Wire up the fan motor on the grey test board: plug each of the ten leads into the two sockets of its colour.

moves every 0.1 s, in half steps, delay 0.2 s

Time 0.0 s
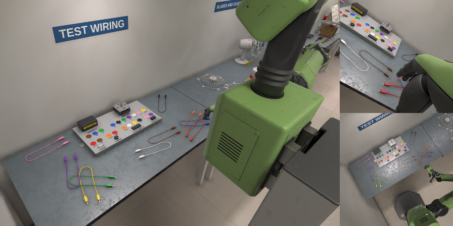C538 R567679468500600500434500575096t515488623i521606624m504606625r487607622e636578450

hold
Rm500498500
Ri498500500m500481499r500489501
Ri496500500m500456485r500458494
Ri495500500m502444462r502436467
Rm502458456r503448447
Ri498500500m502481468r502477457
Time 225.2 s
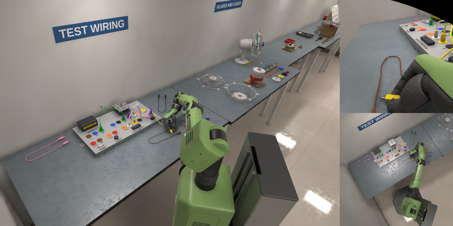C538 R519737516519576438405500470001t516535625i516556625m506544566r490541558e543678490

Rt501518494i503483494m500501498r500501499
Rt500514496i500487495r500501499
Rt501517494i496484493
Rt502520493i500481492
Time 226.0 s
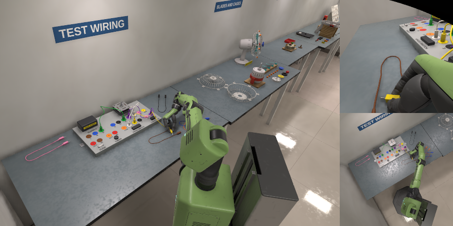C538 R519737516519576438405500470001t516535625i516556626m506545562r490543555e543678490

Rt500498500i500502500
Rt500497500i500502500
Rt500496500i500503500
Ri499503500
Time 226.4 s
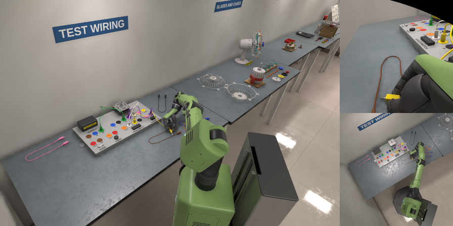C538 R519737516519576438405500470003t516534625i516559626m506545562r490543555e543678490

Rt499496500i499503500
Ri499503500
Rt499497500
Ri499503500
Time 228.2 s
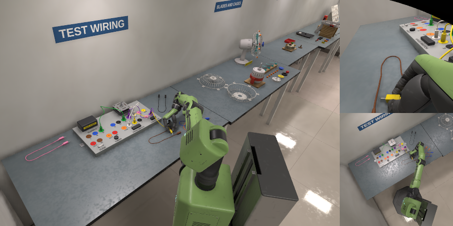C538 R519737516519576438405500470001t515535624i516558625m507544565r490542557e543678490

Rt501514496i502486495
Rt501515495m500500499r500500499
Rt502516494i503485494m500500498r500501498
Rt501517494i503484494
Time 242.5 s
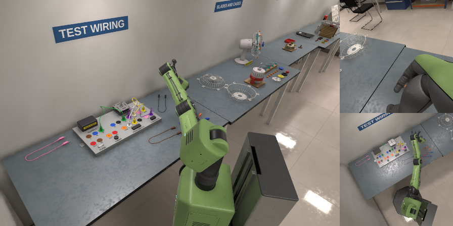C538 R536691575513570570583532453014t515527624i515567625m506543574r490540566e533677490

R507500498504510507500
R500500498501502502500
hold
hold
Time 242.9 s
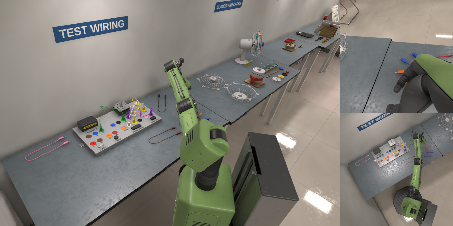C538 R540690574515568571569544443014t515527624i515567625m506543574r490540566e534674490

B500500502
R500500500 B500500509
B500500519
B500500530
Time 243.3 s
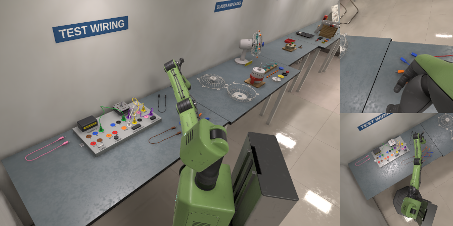C538 R539690573515569571569544443014t515527624i515567625m506543574r490540566e534674490

R497500497 B500500539
B500500548
R497500497 B500500556
B500500562
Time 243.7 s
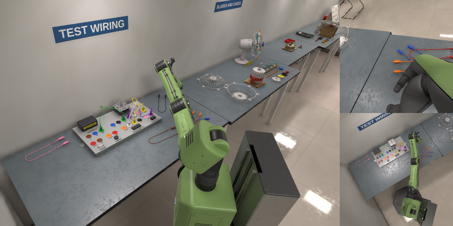C538 R521690572509569572573544449014t515527624i515567625m506543574r490540566e523674488

B501500567
B501500572
R498498500 B501500577
B501500579
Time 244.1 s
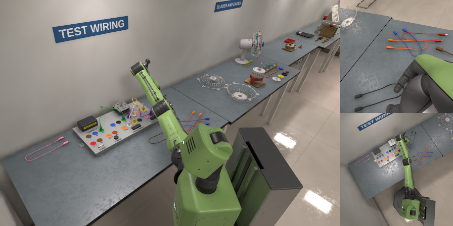C538 R483690563495569573582544463014t515527624i515567625m506543574r490540566e500674481

B501500578
B501500578
B501500576
R500500498 B501500572
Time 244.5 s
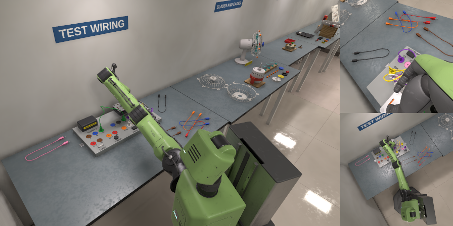C538 R436690540478568570588545484014t515527624i515567625m506543574r490540566e473674465

B501500566
R502500500 B501499560
B501499554
R502498500 B501499545
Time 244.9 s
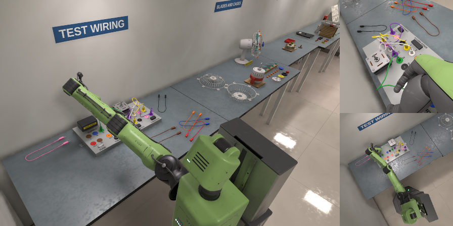C538 R399690511463569563590544504014t515527624i515567625m506543574r490540566e452674445

R501498502 B501499536
B501499526
R501500502 B501499517
R503500503
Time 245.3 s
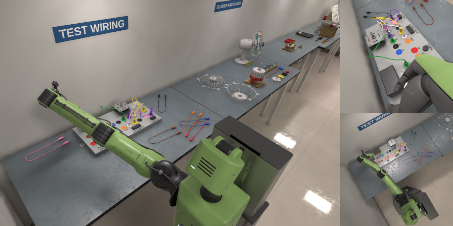C538 R380690488455568557588544517014t515527624i515567625m506543574r490540566e440674430

B495499501
B486499499
B476499496
B467500491
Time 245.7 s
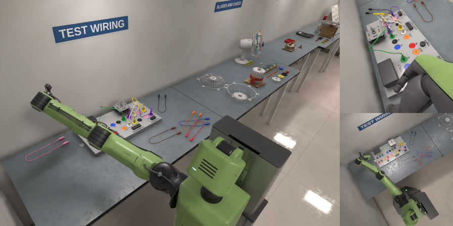C538 R376690482453569555588544520014t515527624i515567625m506543574r490540566e439674427

B458500489
B450501489
B444501490
B439502492
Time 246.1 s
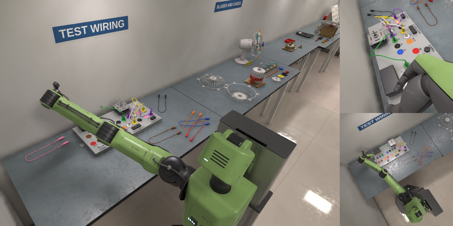C538 R384690490452569555587544521014t515527624i515567625m506543574r490540566e447674436

B435502493
B433502495
B433502497
B434502498
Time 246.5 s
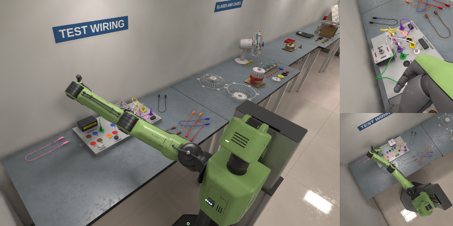C538 R404690511453569555587544520014t515527624i515567625m506543574r490540566e467674456

B437502499
B441502500
B446502501
B452501503
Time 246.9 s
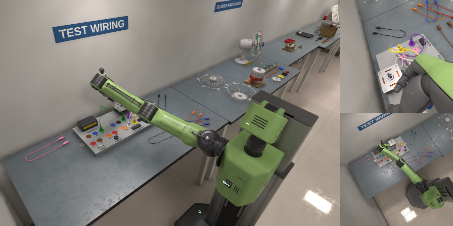C538 R426690533453569556588544519014t515527624i515567625m506543574r490540566e488674477

B460501504
B469501503
B478501502
B488501502
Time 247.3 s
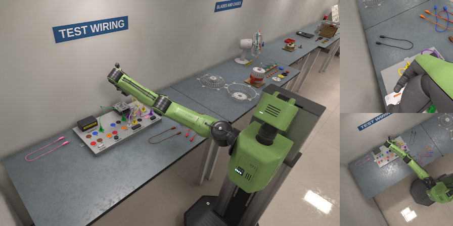C538 R441690549453569556588545519014t515527624i515567625m506543574r490540566e503674493

B496501499
B501501487
B501501469
R505498505500500500500 B500501451
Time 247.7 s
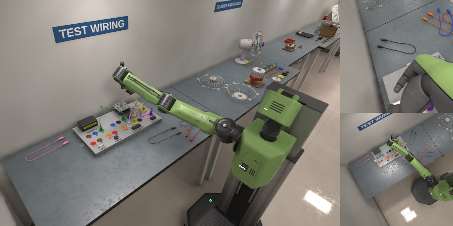C538 R445690553453569555587545519014t515527624i515567625m506543574r490540566e508674497

R506498508 B500501440
B500501434
R500500498 B500501432
B500501434
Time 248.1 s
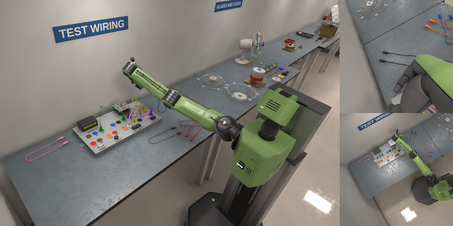C538 R463690574461569561589544508014t515526624i515567625m506543574r490540566e517674511

B500501441
B500501452
B500501466
R497500497 B501501481
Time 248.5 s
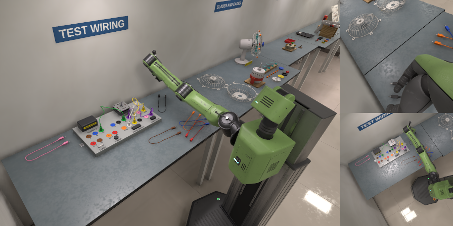C538 R495690603474569568589544489014t515526624i515567625m506543574r490540566e535674530

R497500497
R495500495
hold
hold
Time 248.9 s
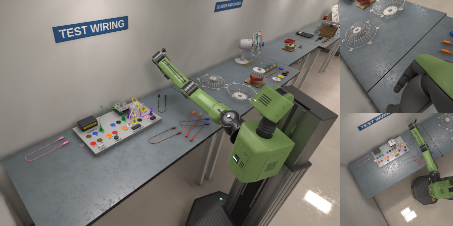C538 R506690611478569569588544484014t515526624i515567625m506543574r490540566e542674535

hold
R500514498488498505500 B500500500
R501532496477498511500
R505558487465502510500
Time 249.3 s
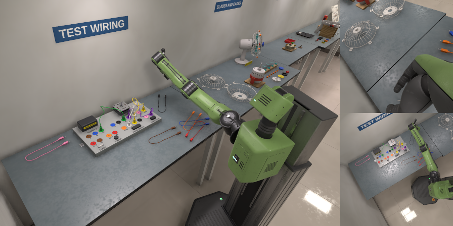C538 R506690610478569569588544484014t515526624i515567625m506543574r490540566e542674535

R509584473460504504500
R507600463467506490500
R506600458482506473500
R507582465499500461500
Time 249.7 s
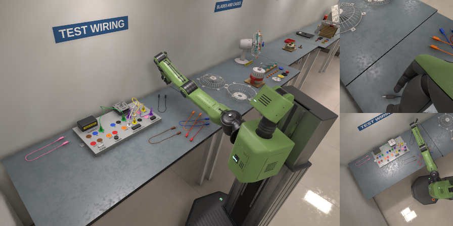C538 R507703607474582551585544472014t515526624i515567625m506543574r490540566e540672534

R508558475510494459500
R505536489514490466500
R500520500515490479500
R497508503509492490500
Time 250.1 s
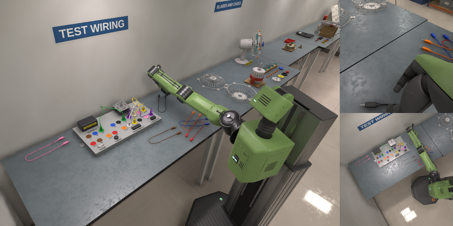C538 R509722599496588548593520470014t515526624i515567625m506543574r490540566e535680530

R498502501
hold
hold
hold
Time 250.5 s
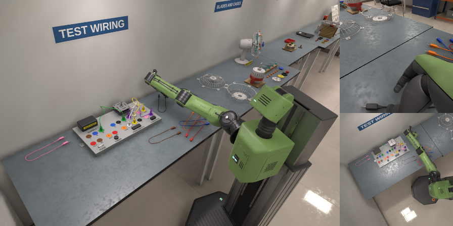C538 R509724600502584554597512477014t515526624i515567625m506543574r490540566e535685529

hold
R502498500
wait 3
R500506510507494496500
R501514523515486489500
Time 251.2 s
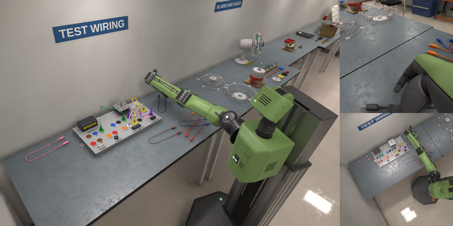C538 R509724600502584554596512477014t515526624i515567625m506543574r490540566e535685529

R501524531518480484500
R501532537519476482500
R503540538518476486500
R502542532515480491500
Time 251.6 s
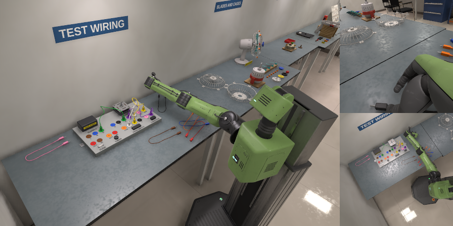C538 R509728606503578563599505489014t515526624i515567625m506543574r490540566e536689529

R501536521509488496500
R501528511504494501500
R501514504
hold
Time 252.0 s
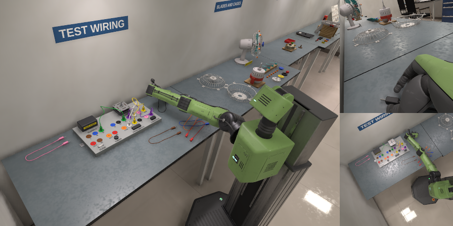C538 R510736612499571570600500502014t515526624i515567625m506543574r490540566e538695529

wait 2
Rt500503500i500497500
Ri500496500
Rt500504500
Rt500503500i501495500
Rt500503500i501495500
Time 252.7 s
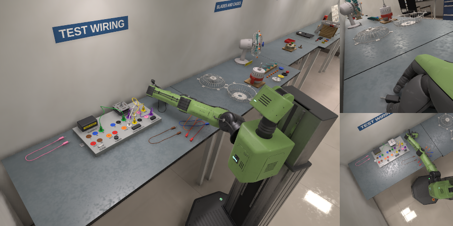C538 R510737612498571570600501502010t515529624i515565625m506543574r490540566e538695528

Rt500503500i501495500
R500500500t500503500i500495500
Rt500503500i500495500
Rt499503500i500495500
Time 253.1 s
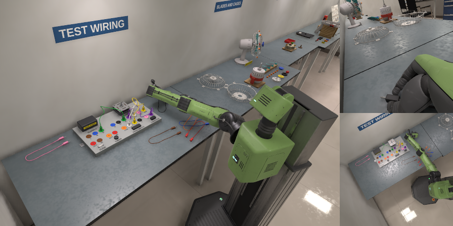C538 R510737612498571570600501502005t516532624i516560626m506543574r490540566e538695528

Rt499502500i500499500
Rt500509497i501490496m500500499r500500499
Rt502519493i504480491m500500497r500500497
Rt502520492
Rt501511496i501489496m500500497r500500497
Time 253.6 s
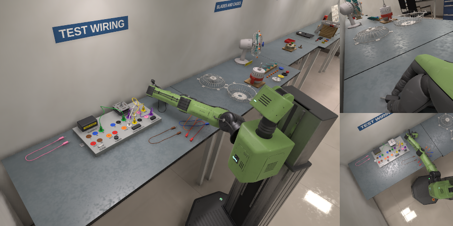C538 R510737612498571570600501502002t516533624i516557626m506543574r490540566e538695528

Rm500500497r500500497
Rt503510497i495488495m500500497
Ri499488495m500500497r500500497
hold
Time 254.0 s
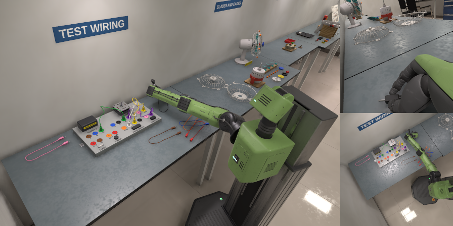C538 R510737612498571570600501502000t515535623i519556626m506543570r490540562e538695528

Ri502489496m500500497r500501497
hold
R500496500
R500476500493496494500m500500497r500501498
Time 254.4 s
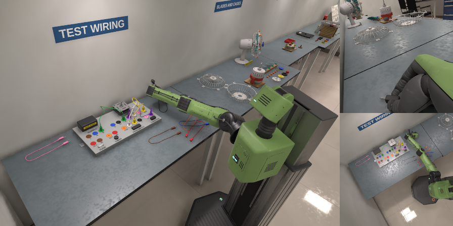C538 R510738612498571570600501502001t516534624i516556625m506543567r490541559e538695528

R500450502486490488500
R498422501478482480500
R497404497473474475500m500501499r500501499
R495396495470470472500
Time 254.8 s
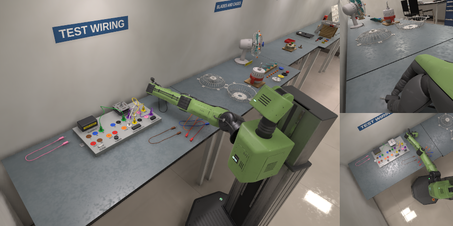C538 R510732613499575566600496506001t516534624i516556625m506544564r490542556e538693530

R496396493470464472500
R494398492472460472500
R490400489474456473500
R489402487478452472500
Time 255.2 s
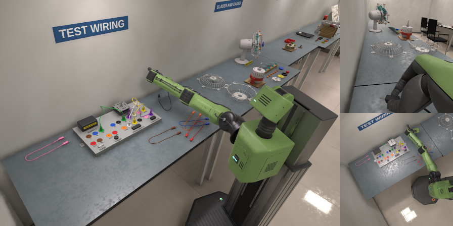C538 R509711611502587548593481531001t516534624i516556625m506544563r490543555e541684534

R489404487484450471500
R489402487491450471500
R490400483493450469500
R489398477498450468500
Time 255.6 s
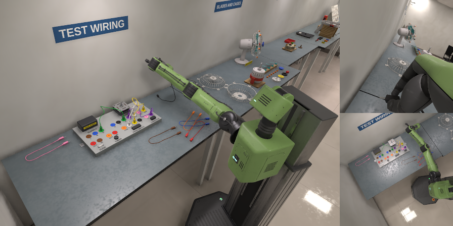C538 R507689608507593535571470564001t516534624i516556625m506545563r490543555e545675537

R493398471502452467500t502513496i502488496
R494396466506452467500t502516495i502485494
R494398457511454466500t502518494i503483493
R492404449515456465500t502520492i504480491
